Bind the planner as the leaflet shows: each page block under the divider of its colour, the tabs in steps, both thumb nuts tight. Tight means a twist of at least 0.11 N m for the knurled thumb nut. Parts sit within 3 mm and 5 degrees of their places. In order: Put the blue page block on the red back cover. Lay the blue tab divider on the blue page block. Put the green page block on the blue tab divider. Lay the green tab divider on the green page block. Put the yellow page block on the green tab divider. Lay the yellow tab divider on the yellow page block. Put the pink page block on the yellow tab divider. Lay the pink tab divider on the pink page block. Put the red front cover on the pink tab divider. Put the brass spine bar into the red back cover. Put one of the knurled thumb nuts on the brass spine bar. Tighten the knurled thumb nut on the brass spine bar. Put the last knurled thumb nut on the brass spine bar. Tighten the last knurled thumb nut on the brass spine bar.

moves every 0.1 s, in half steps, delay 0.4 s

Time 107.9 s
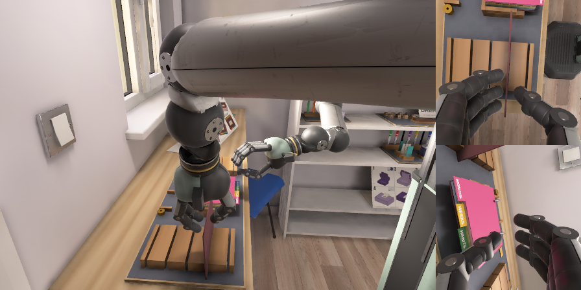C522 R515583419409533475463408512015t500483644i523516646m500516647r477516647e607557508 L494581351502596529600500492012t500516645i523486646m500486646r477485646e547499284

R479470528489490472500e441396567 L503508499t500495500r500505500
R477472528490488471500e438396552 Lt500494500i500504500m500504500r500505500
R475470531488488468500e442404536 Lt500495500i500504500m500504500r500505500
R471468538486488463500e450418524 L502500501t500496500i500504500m500504500r500505500
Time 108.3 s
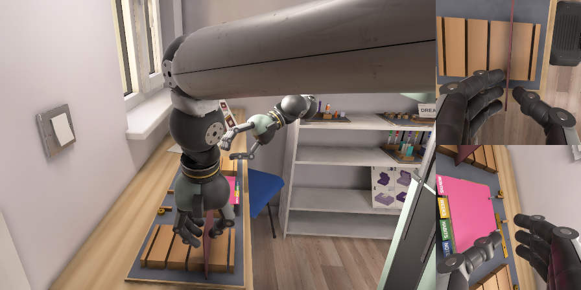C522 R509575426422551464441421517015t500483644i523516646m500516647r477516647e596539527 L494585349502598521600500492007t500513645i523487646m500488646r477488647e545496286

R470468540485486460500e459436512 Lt500500499i500502500m500504500r500500499
R465460542484486458500 L504494501t500490495i500504498m500504498r500505498
R466460541485486456500 L504486501t500478488i500509496m500509496r500510495
R466460539485486456500 L503470503504500501500t500469479i500515492m500514492r500516492e500476496
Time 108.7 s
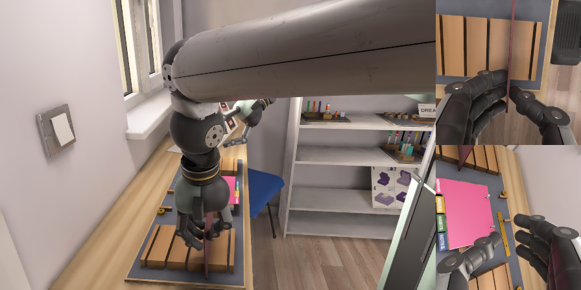C522 R503569433437563454424438518015t500483644i523516646m500516647r477516647e585519535 L494586349502598520600500492000t500509646i523491647m500491647r477492647e545497286

R464458538484486458500 L505448510508500501500t500470480m500515492r500516492e504466491
R464458538485486460500 L506428524515500499500i500516492e506470489
R470464536485488465500 L509416540523500496500i500515493
R474470529488490470500 L511408551529500496500t500472482
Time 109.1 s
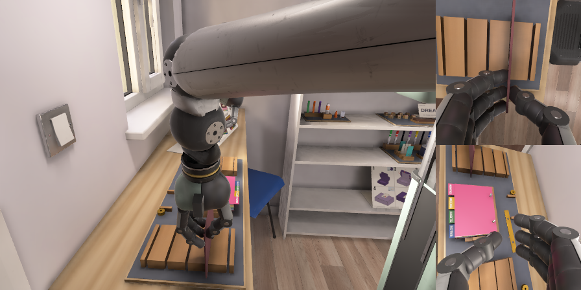C522 R496561442464572441407466516015t500483644i523516646m500516647r477516647e577510536 L494583349501598521600500492000t500507644i523492646m500492646r477493646e545494286

R482478519493492478500 L512406560535500498500
R492484510496496488500e468474484 L513416562533500502500
R499492504498498495500e486482493 L516436566529502509500
Re491494495 L516458570525502520500
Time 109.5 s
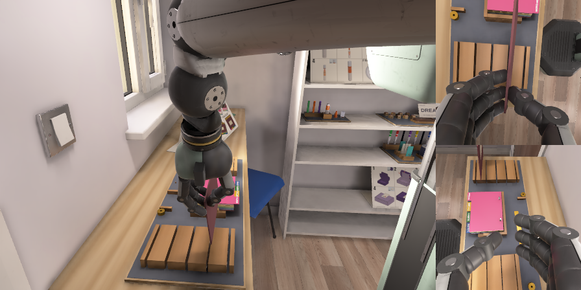C522 R489553450489572431401494510015t500483644i523516646m500516647r477516647e565504530 L495565358502593537600501492000t500506644i523492646m500492646r477493646e548489282

L516490577516502532500
L519512582510502542500
L519522582508500548500
L519526582507500550500
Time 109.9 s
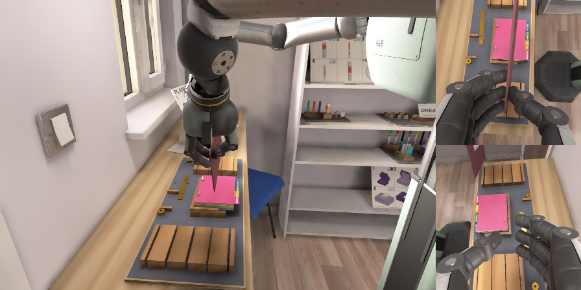C522 R488552451495570429400500507015t500483644i523516646m500516647r477516647e562501528 L498551373496583555599510492000t500506644i523492646m500492646r477493646e552489279

L518530577506498551500
L518534571505496551500
L523538560503492550500
L524540543500488545500
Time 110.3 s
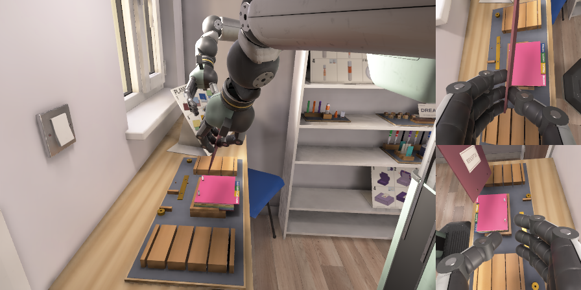C522 R488552451495571429400500508015t500483644i523516646m500516647r477516647e562501528 L500555391470574560590543492000t500506644i523492646m500492646r477493646e552497280

L521536523497488535500
L519534511498488529500e538588518
L516532508498488527500e545598528
L516536508497488526500e547604541
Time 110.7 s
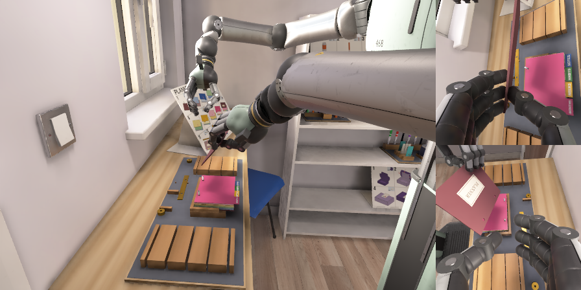C522 R488552451495571429400500508015t500483644i523516646m500516647r477516647e562501528 L503563404444558558570571496000t500506644i523492646m500492646r477493646e553513284

L514536507497486526500e548604554
L515538506496486528500e553600563
L519542507494484532500e565600571
L521550512494480538500e573598585
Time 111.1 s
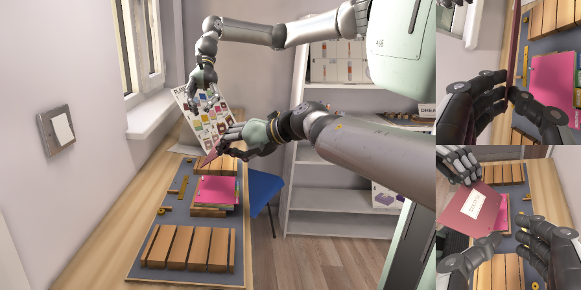C522 R488552451495571429400500508015t500483644i523516646m500516647r477516647e562501528 L507570407429547552555584499000t500506644i523492646m500492646r477493646e562532289

L525558514495478543500
L527558514493478542500t500473482m500516492r500517492e567572589
L523546513495482537500e567556578
L517534511497488526500e557538558
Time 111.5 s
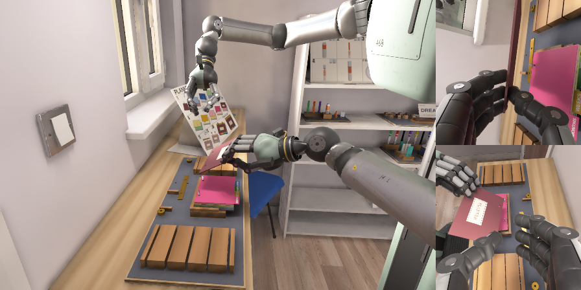C522 R488552451495571429400500508015t500483644i523516646m500516647r477516647e562501528 L510578409415531542535594501000t500506644i523492646m500492646r477493646e575553304

L511520506498492516500e537520537
L506508500499496508500
hold
hold
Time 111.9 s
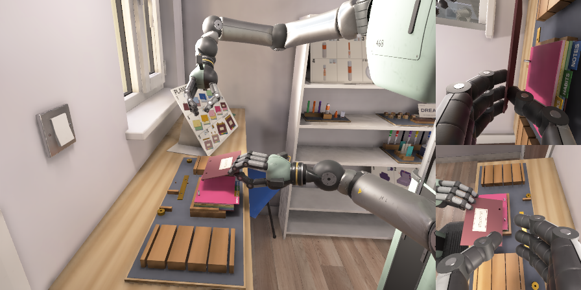C522 R488552452495570429400500508015t500483644i523516646m500516647r477516647e562501528 L514588411405509530509600500000t500506644i523492646m500492646r477493646e589565319

hold
hold
R503498497
R504498495 L501500496
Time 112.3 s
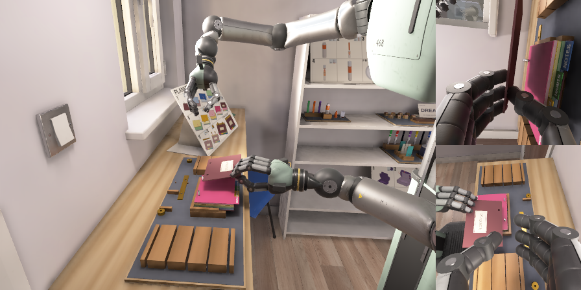C522 R488552451495571429400500508015t500483644i523516646m500516647r477516647e562501528 L514589412404505529506600499000t500506644i523492646m500492646r477493646e591566322

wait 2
L501498498
hold
L501498496
L502498490
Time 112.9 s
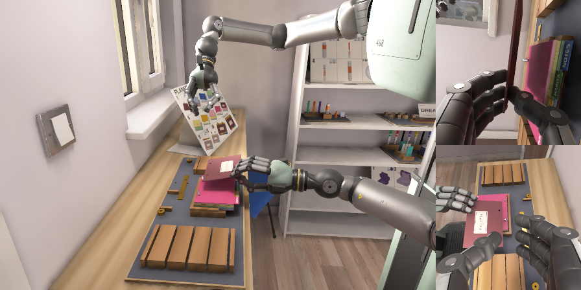C522 R488552451495571429400500508015t500483644i523516646m500516647r477516647e562501528 L514590411404506529506600499000t500506644i523492646m500492646r477493646e591566321

L501500479t500473483i500516492m500517491e514498484
L500500466e523496472
L499500457
L498500454502500501500
L497502456
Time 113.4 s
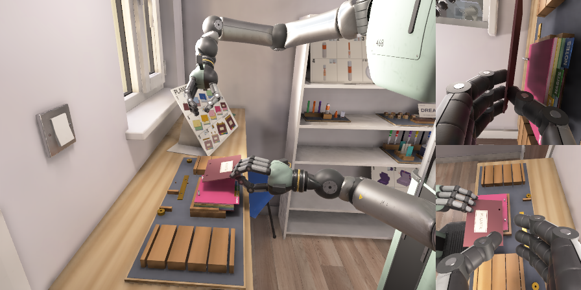C522 R488552451495570429400500508015t500483644i523516646m500516647r477516647e562501528 L514590410404506529506600500000t500506644i523492646m500492646r477493646e592566320

R501498498 L497502467
L500500478
hold
hold
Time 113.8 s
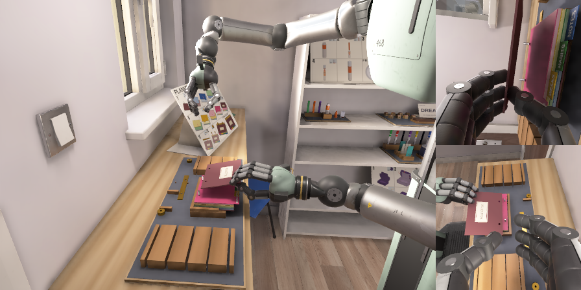C522 R488552451495571429400500508015t500483644i523516646m500516647r477516647e562501528 L513590400404506529506600500000t500506644i523492646m500492646r477493646e594563312

L503500499
hold
Rt500498501i500502501m500501500r500502500
Rt500488504i500514503m500511503r500517504
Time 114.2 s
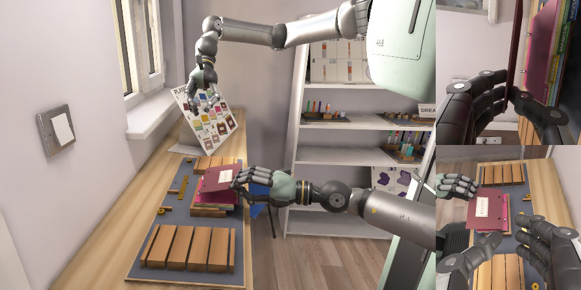C522 R488552451495571429400500508015t500483644i523516646m500516647r477516647e562501528 L513590398404505529506600500000t500506644i523492646m500492646r477493646e594562310

Rt500470506i500539504m500531505r500549502
Rt500454503i500564495m500548502r500573489
Rt500451497i500571481m500547497r500570478 Lt500474484r500518491
Rt500464494i500551479
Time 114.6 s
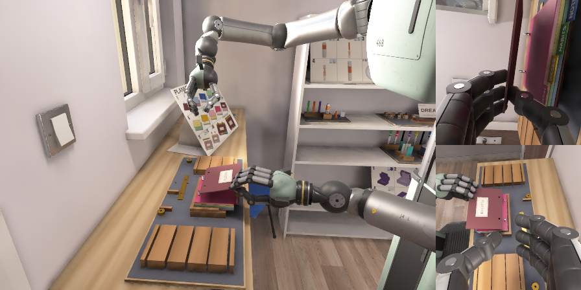C522 R488552451495571429400500508020t500481646i523519648m500518647r477519648e562501528 L513591398404505529506600500000t500506644i523492646m500492646r477493646e594563310

Rr500518488
Rt500490497i500511491m500506498r500507494
Ri500505496r500503498
Rt500501499m500499499 L501498498
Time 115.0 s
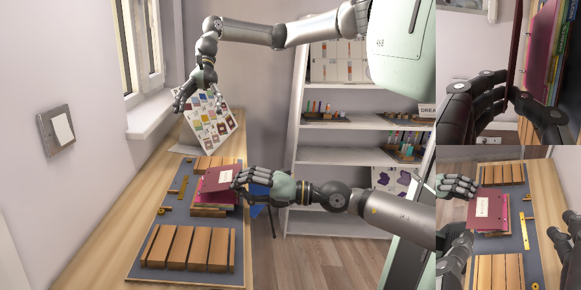C522 R488552451495571429400500508117t500433648i523591638m500568649r477596635e562501528 L513591398404505529506600500000t500506644i523492646m500492646r477493646e594563310

Rt500506500m500494500 L496498499501500498500
Rt500510500m500491500 L489500500501500496500
Rt500510500m500490500 L482500502501498496500
Rt500510499m500490499 L482502502501498496500
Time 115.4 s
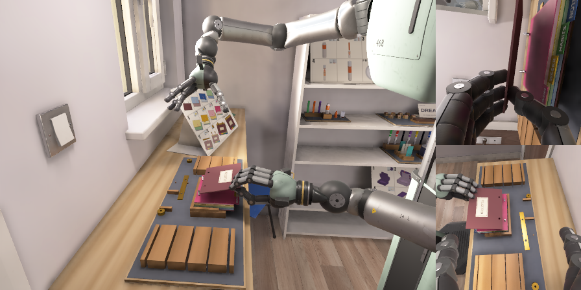C522 R488552451495571429400500508126t500425645i523603629m500573647r477603629e562501528 L513590398404505529506600500000t500506644i523492646m500492646r477493646e594563310

Rt500508499m500496499 L489500500502500494500
Rm500496500 L496500499502500494500
Rt500500501i500499501m500491501r500499501 L499500497500500494500
Rt500495500i500499500m500499500r500499500 L500500500499500491500
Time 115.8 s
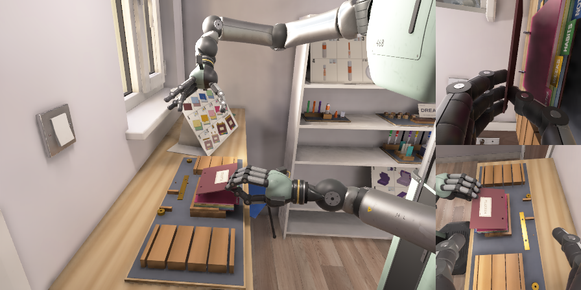C522 R488552451495571429400500508107t500436646i523603629m500561647r477603629e562501528 L510591398404508528508600501000t500506644i523492646m500492646r477493646e593563311

Rt500498500m500500499 L498500499499500491500
Rt500502499i500501499m500503499r500500499 L499500497500500494500
Rt500504500m500501500r500504496 L501500498500500494500
Rt500503500i500501500r500504496 L502498501500500494500
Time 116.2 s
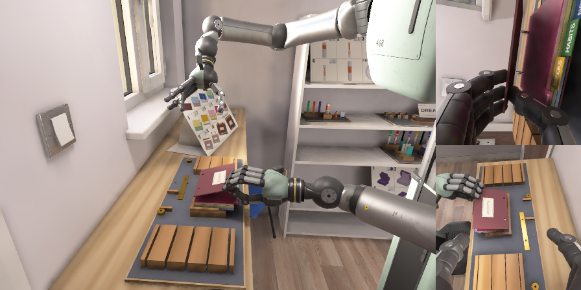C522 R488552451495571429400500508098t500438646i523602630m500554647r477602629e562501528 L509591398405513528514599501000t500506644i523492646m500492646r477493646e592562310

L500498500500502496500
hold
hold
hold
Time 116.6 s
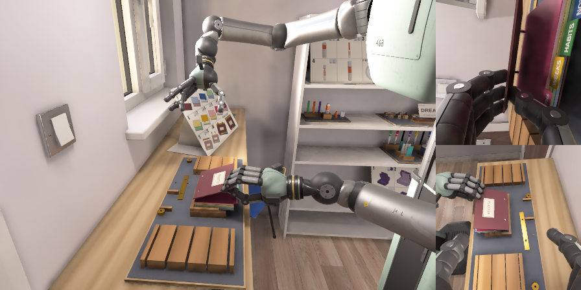C522 R488552451495571429400500508099t500440645i523603628m500557646r477599632e562501528 L508592398406518527519598501000t500506644i523492646m500492646r477493646e592562309

Rr500504496
R501500498501498503500t500502500m500497500 Lt500483491i500510495m500512494r500512494
R500504496505488510500t500505500m500494500 Lt500496498i500503499m500503499r500503499
R497512490511474521500t500508500m500491500 Lt500501500i500499500m500499500r500499500
R493524485517458534500t500511500m500489500 L501498498
R488534481523442547500t500509500m500488496 L501496498i500499500m500499500r500499500
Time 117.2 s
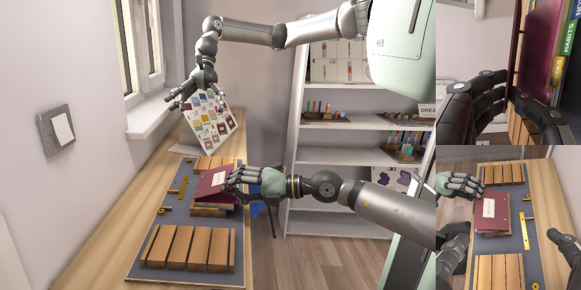C522 R488552451495571429400500507099t500441645i523603629m500557647r477598633e562501528 L508592398406519528520598501000t500506644i523492646m500492646r477493646e592561308

R487542478526428557500t500507500m500488491 Lt500500499i500499500m500499500r500499500
R488544476528420557500t500506498m500489487 L501496498t500503500i500496500m500497500r500497500
R487544478529416554500t500506495m500490487 L503494499t500508500i500494500m500494500r500494500
R486544475528412551500t500507492m500490492 L507494498t500509500i500495500r500494499
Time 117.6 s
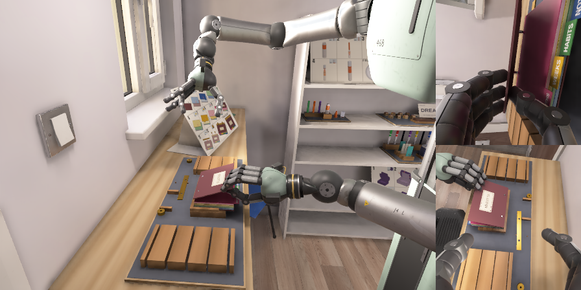C522 R486556449496576435404480482081t500449645i523603629m500547646r477598633e556499523 L508592398406519528520598501000t500508645i523491646m500491646r477491647e592561308

R486544475527412547500t500508489m500490496 L518496498t500506500i500498500m500497500r500497500e500500500
R486546475528408545500t500510487m500497499 L529496496
R486544475526406540500t500510491m500496500e455474436 L537494492501500498500m500501500
R486546475526404533500t500508495 L538492489500500494500
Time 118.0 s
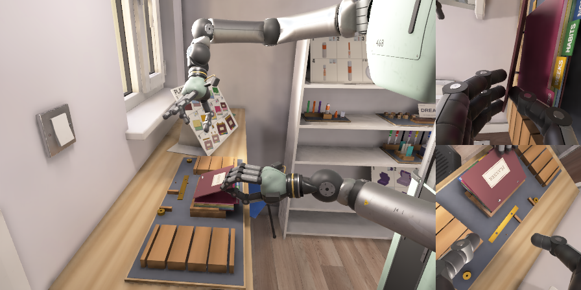C522 R483566445498587450447457427058t500456643i523603629m500532632r477598633e548495514 L508591398406519528520598501008t500512644i523487646m500487646r477487647e592561308

R486546475527402529500t500507498 L525482479501502485500
R486546475527400525500t500504501 L507470469505506474500
R485546477526400521500t500497503r500504496 L486458458507510464500e462432420
R487544478522408515500t500503501 L476454457506510462500e446414411
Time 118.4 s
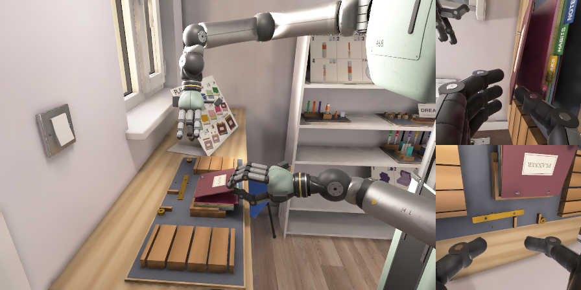C522 R479577440500594467521468408040t500468630i523603629m500525631r477598633e539490501 L514590397406520528521598501014t500517644i523485646m500485646r477485647e595562306

R491532484517428511500 L477458464504508465500e447412418
R495524490512446507500 L481464470505508470500
R496518492511454504500t500502499r500506494 L484466475503508474500
R498516493509464504500 L487470478503508475500e450390441
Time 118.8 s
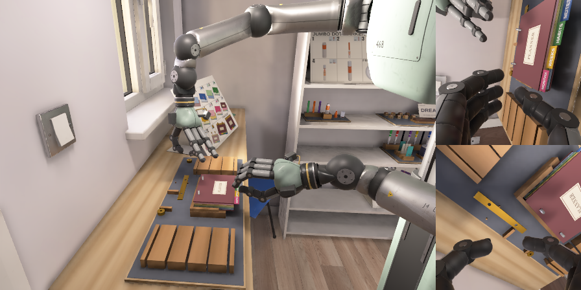C522 R476587436501599486583492445035t500471630i523603629m500524631r477598633e532487481 L514583390414538534542591503013t500517644i523486646m500486646r477485647e588549290

R500510496507476503500 L486470475503508475500e449390453
R501508498504484501500r500504496 L485476471503506474500e459404468
R503506499504486501500 L485478471503506474500e465420480
R502504501502490501500 L478470466504508467500e464426487
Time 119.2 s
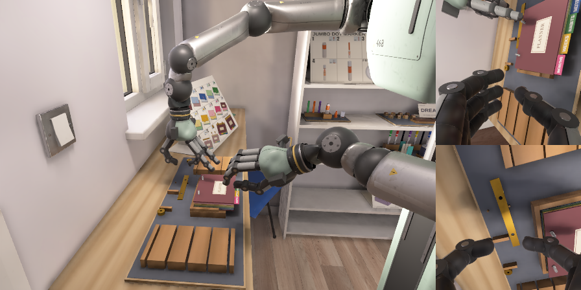C522 R473593433501600496599499483031t500475629i523603629m500524631r477598633e530488471 L510576383426555539560580503013t500517644i523486646m500486646r477485647e579528276

L471460457505510459500
L466454449503510452500
Rr500504496 L465450446504512450500
L462446447506512449500
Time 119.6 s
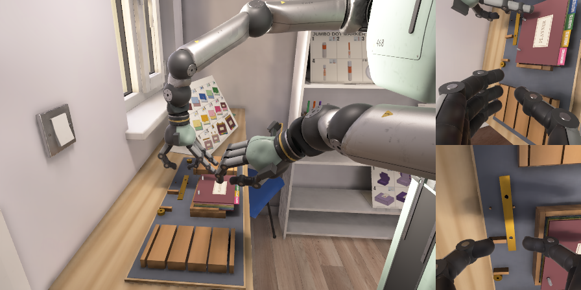C522 R473595432500600500600500496031t500475629i523603629m500524631r477599633e530488467 L506571377438565544574567503013t500517644i523486646m500486646r477485647e572510270

L462446447506510449500
L464448453507510453500
R503498503r500504496 L468452460507510458500
L476464472504508465500e440472540
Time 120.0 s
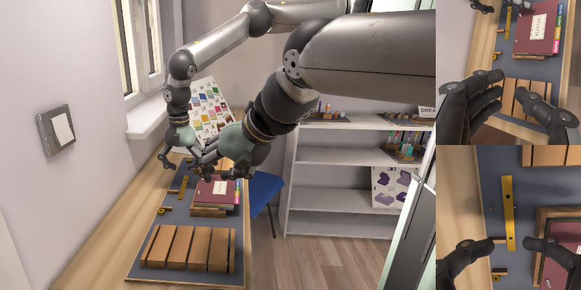C522 R473595432500600500600500497031t500475629i523603629m500524631r477598633e530488467 L499561365466580550592540500013t500517644i523486646m500486646r477485647e566500270

L485474484504506478500e457470529
L493482491502504488500e473482520
Rr500504496 L501492498e482496513
Le491498507
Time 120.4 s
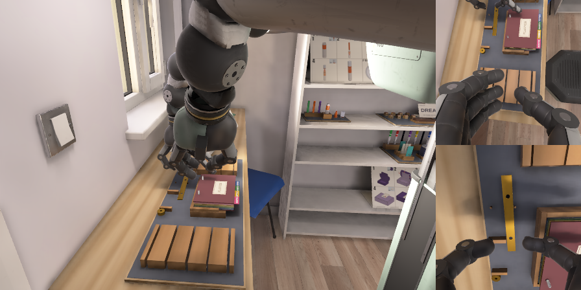C522 R473595432500600500600500497031t500475629i523603629m500524631r477598633e530488468 L491551355496583556600508495013t500517644i523486646m500486646r477485647e555495276

hold
hold
Rr500504496
hold
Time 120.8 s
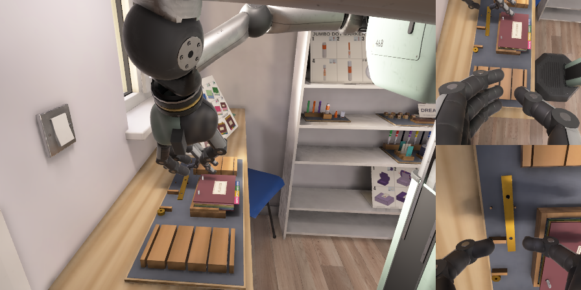C522 R473595432500600500600500497031t500475629i523603629m500524631r477598633e530488468 L490548353505582557600500493013t500517644i523486646m500486646r477485647e553492278

R504498506 L502496505
hold
hold
Rr500504496 L503498503
hold
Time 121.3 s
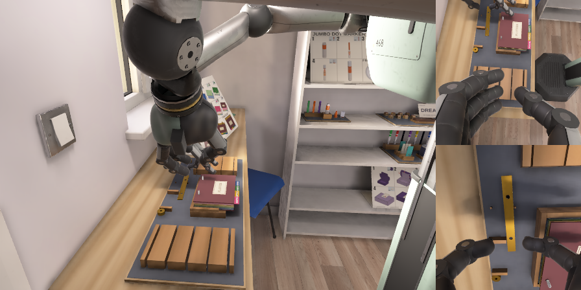C522 R473595433500600500600500497031t500475629i523603629m500524631r477597634e530488468 L490548353504582557600500493013t500517644i523486646m500486646r477485647e552492278

R504500501 Lt500500501i500499501m500499501r500499500
Lt500508504i500487504m500491503r500487503
Rr500504497 Lt500524506i500459505m500472505r500460505
Lt500542504i500434495m500453503r500434495
Lt500550498i500429482m500450497r500428482
Rr500504496 Li500450479m500464495r500449479
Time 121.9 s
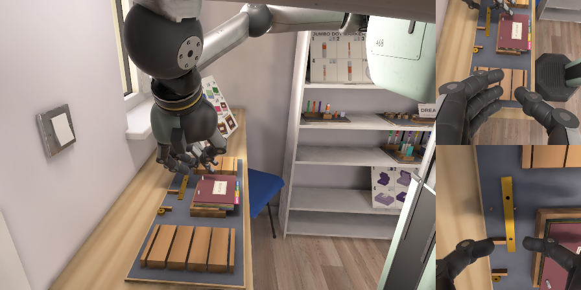C522 R473595433500600500600500497031t500475629i523603629m500524631r477597634e530488468 L490548353504582557600500493014t500517645i523485647m500485647r477485647e552492279

Lt500523495i500479489
Rr500504497 Lt500513496i500489492r500490491
Li500493495m500498499r500492493
hold
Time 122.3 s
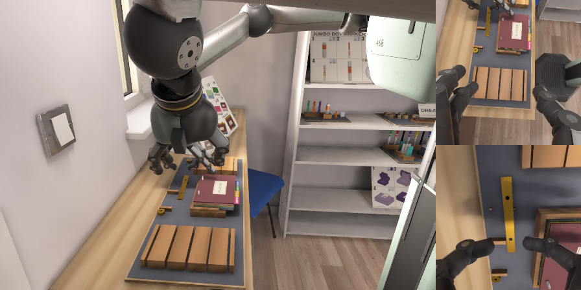C522 R473595433500600500600500497031t500475629i523603629m500524631r477599632e530488468 L490548353504582557600500493102t500557650i523416642m500438650r477415642e552492279

R499496504500500504500t500502500m500498500r500501499 Lt500500499m500502499r500495495
R484494503500500511500t500502499i500499501m500496499r500499501 Lt500495500m500506500r500498498
R463490501499500519500t500500499i500499500m500499500r500499500 Lt500491500m500509500
R441486504501500530500t500501499m500498499 Lt500490500i500499499m500510500
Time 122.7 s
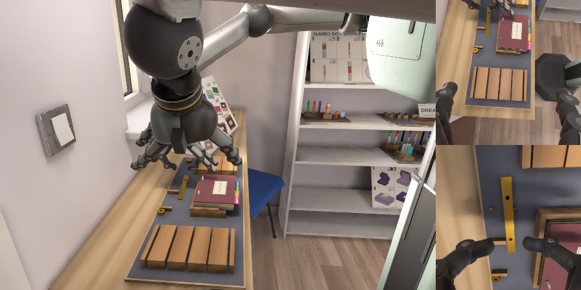C522 R473595433500600500600500497031t500475629i523603629m500524631r477602630e530488468 L490548353504582557600500493126t500574646i523399631m500426647r477401632e552492279

R427486502501500539500t500504499i500498501m500494498r500497502 Lt500494501m500506502r500498498
R423490501501498539500t500501500i500503497m500500501r500502499 Lt500504499m500499499
R435500501501498532500t500500501i500504496m500501501r500501500 Lt500502499m500500499
R461522502500500522500i500504497r500502499 Lt500499499m500501499
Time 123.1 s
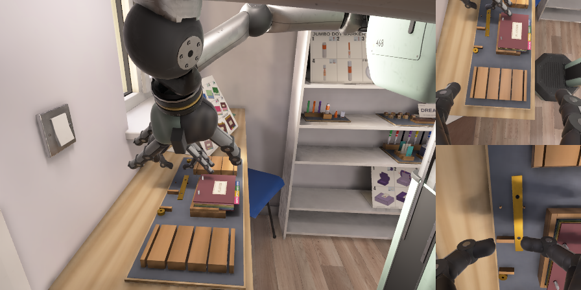C522 R466594433490599500599510497028t500476628i523601631m500522630r477601630e530487470 L490548353504582557600500493117t500568646i523398630m500434647r477400631e552492279

R483536500500500513500i500504496 Lt500495499m500503499r500497497
R496534500 Lt500495501m500506501
R501526503i500503497e502536490 Lt500483502i500501501m500526501r500499499
R503514503 Lt500499500i500499499m500501500r500497497
